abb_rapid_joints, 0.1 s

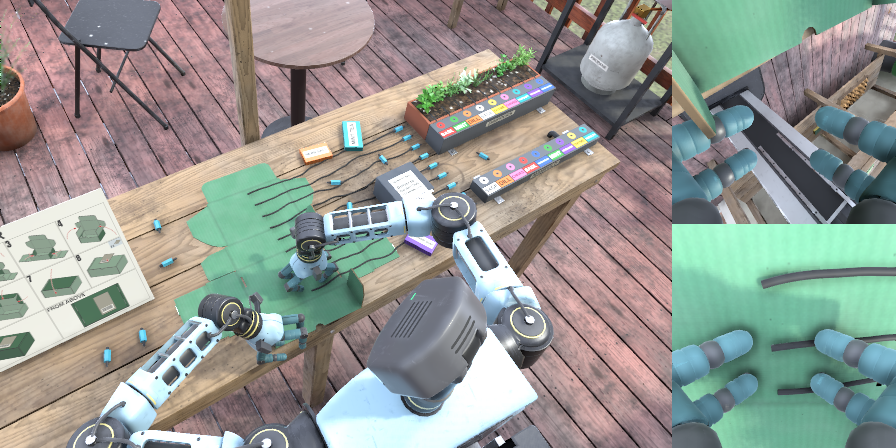R joints 86 17 -101 84 -93 77 -23, 479 -25 -1, 0 0 -100, 1 -100 0, 40, tips 19 -28 112, 19 28 112, -19 28 112, -19 -28 112. L joints 68 62 -83 123 -69 64 -52, 317 84 58, -30 -58 -76, -12 -76 64, 39, tips 19 28 112, 19 -28 112, -19 -28 112, -19 28 112. Torso joints 625. Base. Camera -77 274 1171, 48 -31 -82, -46 -88 7
T_ROB_R: MoveAbsJ [85.7,16.8,-101.1,83.6,-92.9,77.2,-23.0], vmax, fine, tool0;
T_ROB_R: g_MoveTo 39.6;
T_ROB_R: Set_thumb [18.6,-27.9,112.1];
T_ROB_R: Set_index [18.6,27.8,112.1];
T_ROB_R: Set_middle [-18.6,27.8,112.0];
T_ROB_R: Set_ring [-18.6,-27.8,112.0];
T_ROB_L: MoveAbsJ [67.9,61.9,-83.2,123.1,-68.7,64.4,-52.4], vmax, fine, tool0;
T_ROB_L: g_MoveTo 39.2;
T_ROB_L: Set_thumb [18.6,27.8,112.0];
T_ROB_L: Set_index [18.6,-27.7,112.3];
T_ROB_L: Set_middle [-18.6,-27.9,112.1];
T_ROB_L: Set_ring [-18.6,27.6,112.1];
Set_torso [624.7];
Set_base [0.0,0.0,0.0];

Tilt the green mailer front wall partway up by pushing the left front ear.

T_ROB_R: MoveAbsJ [84.9,16.5,-101.6,82.8,-93.3,76.4,-23.4], vmax, fine, tool0;
T_ROB_R: g_MoveTo 42.2;
T_ROB_R: Set_thumb [18.6,-31.0,113.9];
T_ROB_R: Set_index [18.6,29.2,113.4];
T_ROB_R: Set_middle [-18.6,30.3,114.6];
T_ROB_R: Set_ring [-18.6,-33.8,115.1];
T_ROB_L: MoveAbsJ [71.4,57.2,-80.8,115.1,-62.9,70.5,-48.7], vmax, fine, tool0;
T_ROB_L: g_MoveTo 39.5;
T_ROB_L: Set_thumb [18.6,28.2,112.4];
T_ROB_L: Set_index [18.6,-27.8,112.3];
T_ROB_L: Set_middle [-18.6,-28.0,112.1];
T_ROB_L: Set_ring [-18.6,27.3,112.8];
